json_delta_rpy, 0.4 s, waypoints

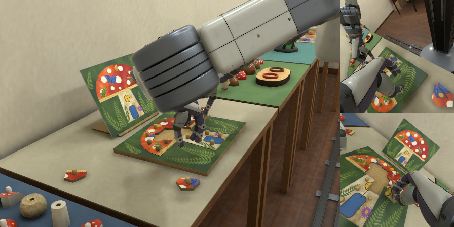R 449 -83 71, 5 13 -99, 99 8 7, 4, tips 16 36 125, 24 57 126, 7 53 126, -10 41 60, -22 40 55. L 407 129 70, 0 0 -100, 39 92 0, 33, tips 14 -23 124, 24 -71 125, 6 -71 125, -10 -41 65, -21 -39 59. Base. Camera 82 882 483, 41 -83 -38, -90 -44 -2

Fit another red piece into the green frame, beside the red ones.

{"right": {"position": {"x": 4.5, "y": 56.9, "z": -11.7}, "rotation": {"roll": 1.3, "pitch": -2.2, "yaw": 9.7}, "grip": 0.00, "thumb": {"thumb_x": -0.3, "thumb_y": 6.2, "thumb_z": -2.1}, "index": {"index_x": 0.1, "index_y": -3.8, "index_z": -0.6}, "middle": {"middle_x": -0.3, "middle_y": -2.4, "middle_z": -0.3}, "ring": {"ring_x": 0.0, "ring_y": 0.1, "ring_z": -0.3}, "little": {"little_x": 0.2, "little_y": 0.0, "little_z": 0.0}}, "left": {"position": {"x": -36.5, "y": 86.4, "z": -1.5}, "rotation": {"roll": -0.2, "pitch": -0.1, "yaw": 8.2}, "thumb": {"thumb_x": 0.0, "thumb_y": -0.4, "thumb_z": 0.5}, "index": {"index_x": 0.0, "index_y": -0.1, "index_z": 0.0}, "middle": {"middle_x": 0.0, "middle_y": 0.1, "middle_z": 0.0}, "ring": {"ring_x": 0.1, "ring_y": 0.8, "ring_z": 0.6}, "little": {"little_x": 0.0, "little_y": 0.0, "little_z": 0.7}}}
